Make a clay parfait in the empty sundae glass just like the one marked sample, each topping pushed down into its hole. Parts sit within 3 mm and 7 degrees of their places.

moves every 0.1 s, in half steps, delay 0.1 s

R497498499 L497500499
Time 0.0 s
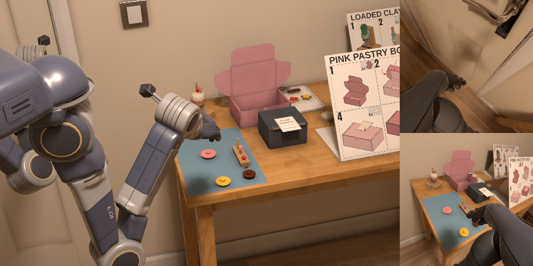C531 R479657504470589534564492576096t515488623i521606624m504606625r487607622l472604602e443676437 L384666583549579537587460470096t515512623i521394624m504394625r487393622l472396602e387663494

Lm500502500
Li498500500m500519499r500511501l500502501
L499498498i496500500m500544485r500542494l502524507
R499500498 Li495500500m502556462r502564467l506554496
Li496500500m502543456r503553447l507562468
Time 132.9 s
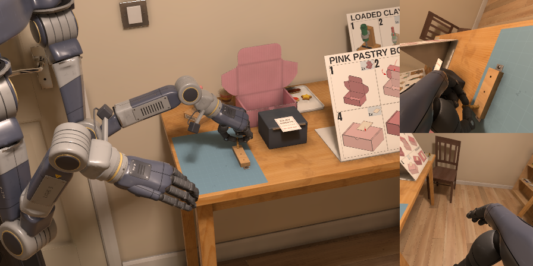C531 R469657459516589542598492481096t515488623i521606624m504606625r487607622l472604602e393677457 L512699571513593534403505524000t517465606i519447608m506456569r490460562l478460556e408671546

L498490501
L498490501
L498492501
hold
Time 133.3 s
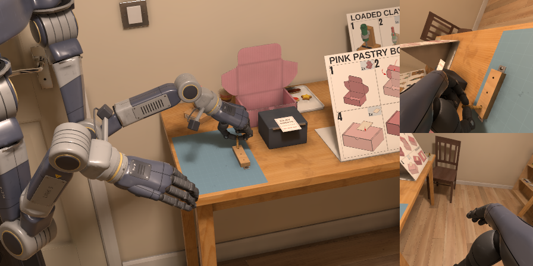C531 R469657459516589542598492481096t515488623i521606624m504606625r487607622l472604602e393677457 L512697571513593534403505524000t517465606i519447608m506456569r490460562l478460556e409671545

hold
hold
L498488501
L497478504
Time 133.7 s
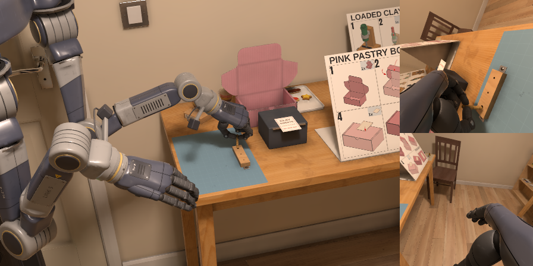C531 R469657459516589542598492481096t515488623i521606624m504606625r487607622l472604602e393677457 L512697571513593534403505524000t517465606i519447608m506456569r490460562l478460556e409671545

L496470506
L494468514e516490488
L486468536
L480468559
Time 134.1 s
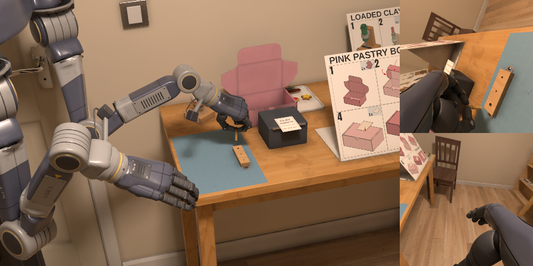C531 R469657459516589542598492481096t515488623i521606624m504606625r487607622l472604602e393677457 L511690573513593534403505524000t517465606i519447608m506456569r490460562l478460556e411670543

L471464578
L465460588
L462458592e539492512
L460458593e551486513
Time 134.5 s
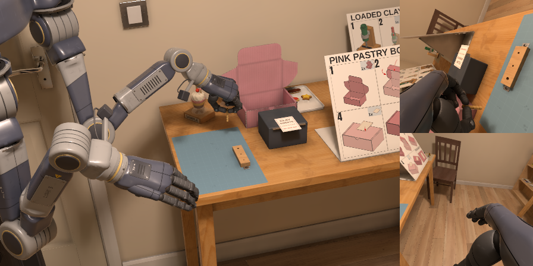C531 R469657459516589542598492481096t515488623i521606624m504606625r487607622l472604602e393677457 L505682591513593534403505524000t517465606i519447608m506456569r490460562l478460556e415670546

L463458593e558484519
L463460593501500502500e563480529
L464462595e567476537
L467464596e569472546
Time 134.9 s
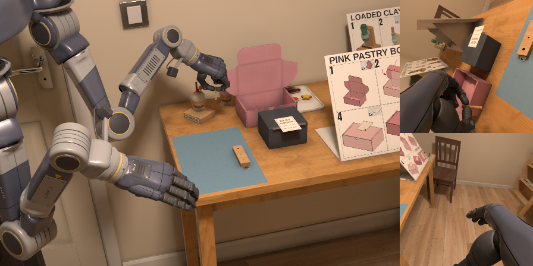C531 R469657459516589542598492481096t515488623i521606624m504606625r487607622l472604602e393677457 L498674611513593534403504525000t517465606i519447608m506456569r490460562l478460556e427667550

L473470600e567468556
L480476601e563466565
L496490602e554466570
L514508598e541470567
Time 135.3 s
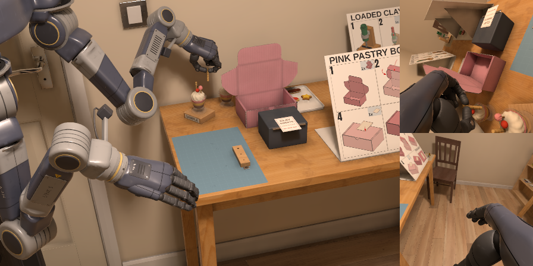C531 R469657459516589542598492481096t515488623i521606624m504606625r487607622l472604602e393677457 L493668633513593534403504525000t517465606i519447607m506456569r490460562l478460556e442660562

L531528578e527476551
L540540556
L533544531
L519542511
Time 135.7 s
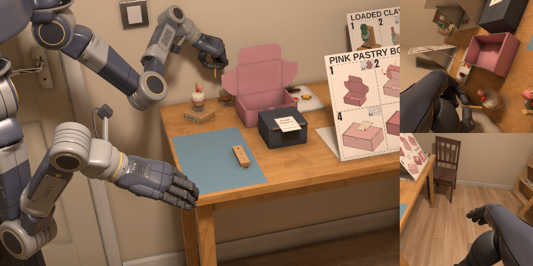C531 R469657459516589542598492481096t515488623i521606624m504606625r487607622l472604602e393677457 L500675649512593533403504525000t517465606i519447608m506456569r490460562l478460556e449655574

L507536501
L501528497
L499516498
hold
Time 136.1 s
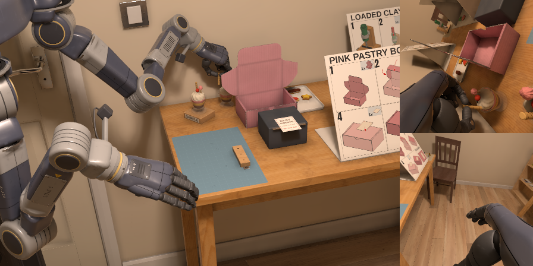C531 R469657459516589542598492481096t515488623i521606624m504606625r487607622l472604602e393677457 L502682649512593534403504525000t517465606i519447607m506456569r490460562l478460556e447656574

hold
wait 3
L498498496
hold
hold
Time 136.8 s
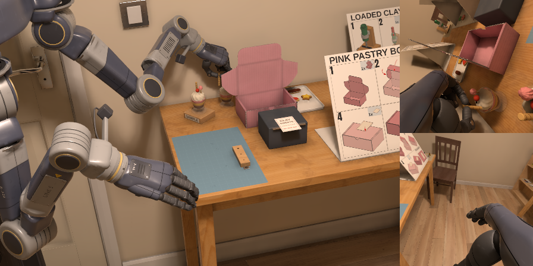C531 R469657459516589542598492481096t515488623i521606624m504606625r487607622l472604602e393677457 L502682649513593534403504524000t517465606i519447607m506456569r490460562l478460556e446657574

L497498499
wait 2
L505500502501500497500
L512500503502500495500
L518502505502500495500
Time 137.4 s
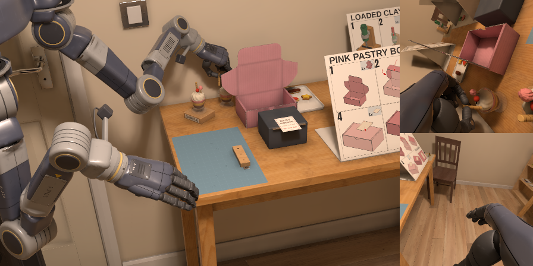C531 R469657459516589542598492481096t515488623i521606624m504606625r487607622l472604602e393677457 L503682649513593534403505524000t517465606i519447607m506456569r490460562l478460556e446657574

L521502506503500492500
L518502505
L509502505503500496500
L504502503
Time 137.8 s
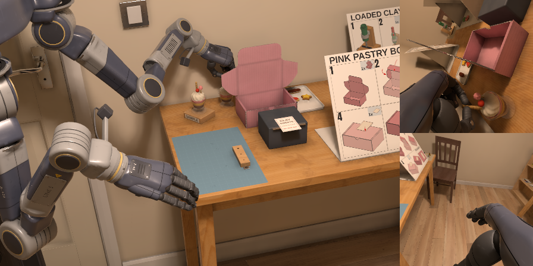C531 R469657459516589542598492481096t515488623i521606624m504606625r487607622l472604602e393677457 L507683650517592535403508525000t517465606i519447607m506456569r490460562l478460556e447657574

L501502502
L500502500
L500502500
hold
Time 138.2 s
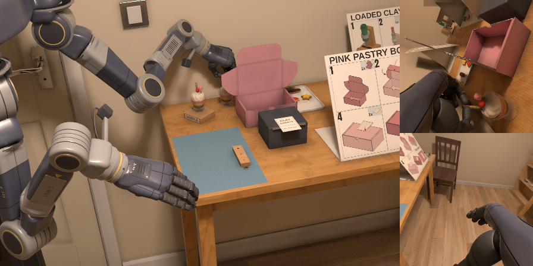C531 R469657459516589542598492481096t515488623i521606624m504606625r487607622l472604602e393677457 L508684651518591536404509525000t517465606i519447607m506456569r490460562l478460556e446657574

L497502499
hold
hold
hold
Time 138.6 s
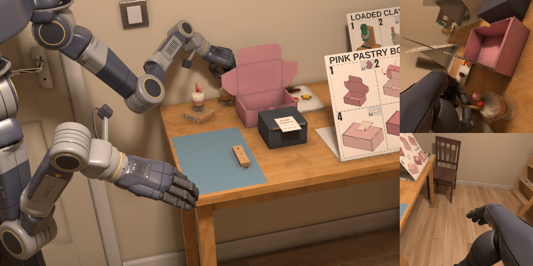C531 R469657459516589542598492481096t515488623i521606624m504606625r487607622l472604602e393677457 L508684651518591536404509525000t517465606i519447608m506456569r490460562l478460556e446657574

hold
L497502499
L497506499
L497506499
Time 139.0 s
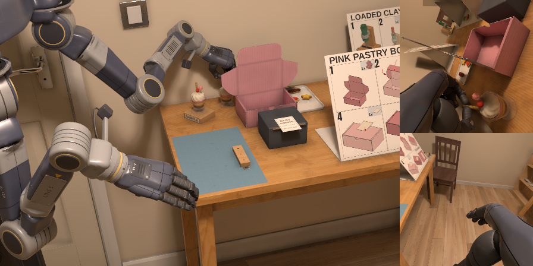C531 R469657459516589542598492481096t515488623i521606624m504606625r487607622l472604602e393677457 L508685651518591536404509525000t517465606i519447608m506456569r490460562l478460556e446657574

L497506499
hold
hold
hold
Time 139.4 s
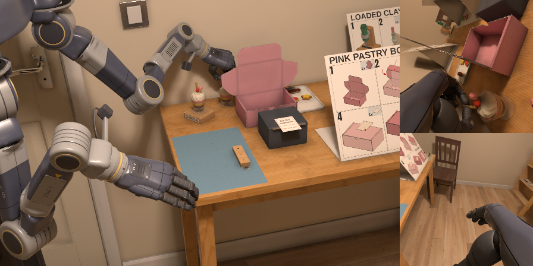C531 R469657459516589542598492481096t515488623i521606624m504606625r487607622l472604602e393677457 L508686651518591536404509525000t517465606i519447607m506456569r490460562l478460556e446658574

hold
L500496500t500499500i500501500
L500494500t500502500i500498500
L497492499t500503500i500497500
L497486499t500505500i499495500e508492498
L497480499t500505501i499491500m500500501r500500501l500500501e511488499
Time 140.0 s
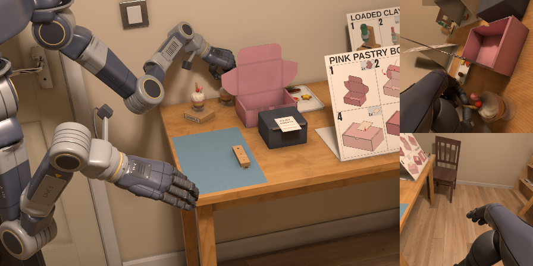C531 R469657459516589542598492481096t515488623i521606624m504606625r487607622l472604602e393677457 L508685651518591536404509525000t517466606i519446608m506456569r490460562l478460556e446657574

L497478499t500502500m500500502r500500502l500500502
L497482499l500501502
L500488500t500499500m500500502r500500502l501501502
Lm500501503r500500502l501500501
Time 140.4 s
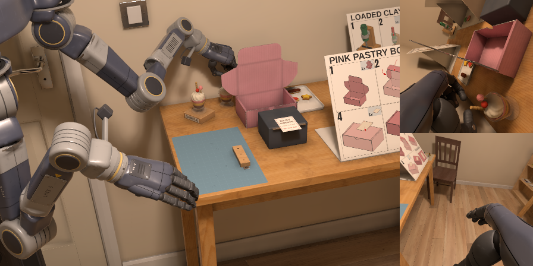C531 R469657459516589542598492481096t515488623i521606624m504606625r487607622l472604602e393676457 L508681651518591536404509525009t517470606i518437608m506456571r490460564l478460558e447655574

Ll501500501
L497500499m500500502
Ll500500501
hold
L497492499
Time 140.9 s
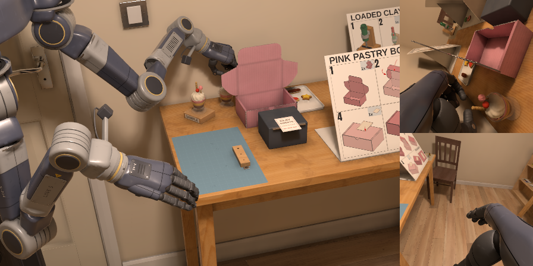C531 R469657459516589542598492481096t515488623i521606624m504606625r487607622l472604602e393677457 L508681651518591536404509525008t517470606i518437608m506457574r490460566l479461559e448655574

L496484500
L485474496
L468468489498498501500
L451462473
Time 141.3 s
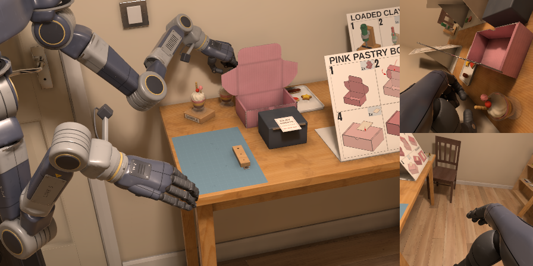C531 R469657459516589542598492481096t515488623i521606624m504606625r487607622l472604602e393677457 L507678651518591536404509525008t517470606i518437608m506456574r490460566l478461560e448655574

L437454457496496502500
L437454439495494503500e488512461
L448462421495494504500e482514449
L462474407495494504500e471520441
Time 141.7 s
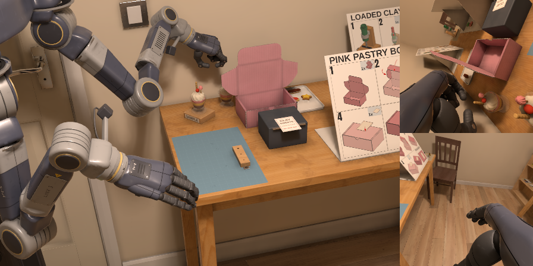C531 R469657459516589542598492481096t515488623i521606624m504606625r487607622l472604602e393677457 L495669642516592535403509522008t517470606i518437608m506456574r490460566l478461560e445658569

L474482399494494505500e461522439
L482490400494496505500e456520441
L490494407495496504500e452518448
L494498427e460514459
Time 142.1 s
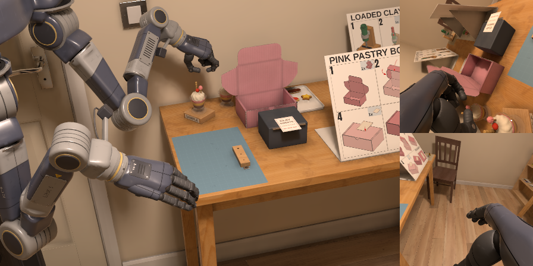C531 R469657459516589542598492481096t515488623i521606624m504606625r487607622l472604602e393677457 L489665621512594533402506518008t517470606i518437608m506456574r490460566l478461560e437662556

L496498451498498501500
L497500475
L498500492
L499500498498500501500
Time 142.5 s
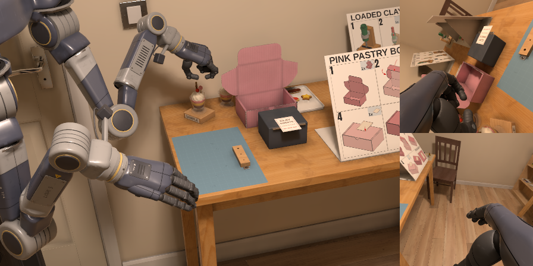C531 R469657459516589542598492481096t515488623i521606624m504606625r487607622l472604602e393677457 L488665609510594532401506516008t517470606i518437608m506456574r490460566l478461560e430665550

hold
L498498501
hold
hold
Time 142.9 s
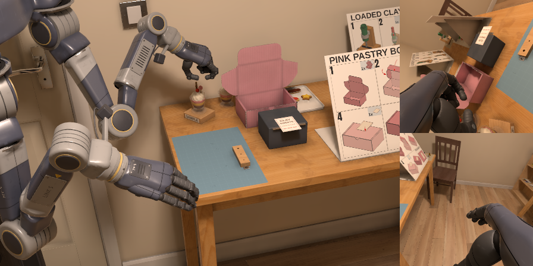C531 R469657459516589542598492481096t515488623i521606624m504606625r487607622l472604602e393677457 L488665609510594531401505516008t517470606i518437608m506456574r490460566l478461560e430665550

hold
hold
hold
hold
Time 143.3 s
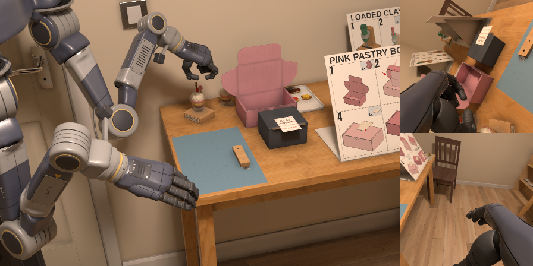C531 R469657459516589542598492481096t515488623i521606624m504606625r487607622l472604602e393677457 L488665609510594531401505516008t517470606i518437608m506456574r490460566l478461560e430665550

hold
hold
hold
hold
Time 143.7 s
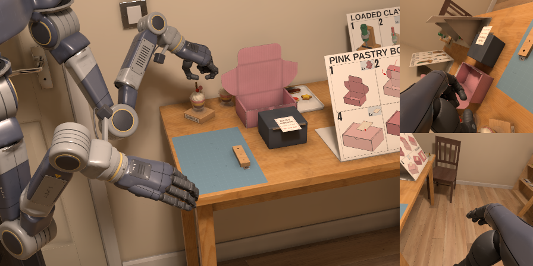C531 R469657459516589542598492481096t515488623i521606624m504606625r487607622l472604602e393677457 L488665609510594531401505516008t517470606i518437608m506456574r490460566l478461560e430665550

done
